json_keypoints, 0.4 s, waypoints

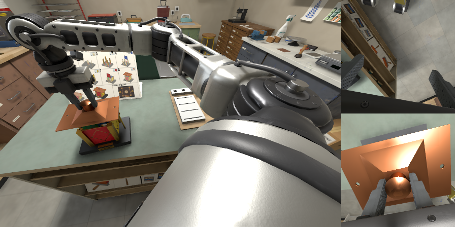R 499 -124 194, 0 0 -100, -61 -79 0, 37. L 237 148 300, 0 0 -100, 0 100 0, 110. Base. Head -53 47. Camera 88 -64 461, 41 -55 -73, -80 -60 0
{"right": {"points": [498.9, -123.8, 313.7, 515.9, -101.0, 193.7, 481.2, -146.2, 193.7]}, "left": {"points": [237.2, 148.7, 419.9, 237.1, 213.5, 299.7, 237.4, 83.5, 300.0]}, "base": [0.0, 0.0, 0.000], "head": [-0.924, 0.815]}

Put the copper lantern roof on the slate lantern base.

{"right": {"points": [499.1, -123.7, 304.8, 505.0, -115.4, 184.8, 492.7, -131.5, 184.8]}, "left": {"points": [237.0, 148.8, 419.9, 237.0, 213.5, 299.8, 237.3, 83.5, 300.0]}, "head": [-0.922, 0.814]}
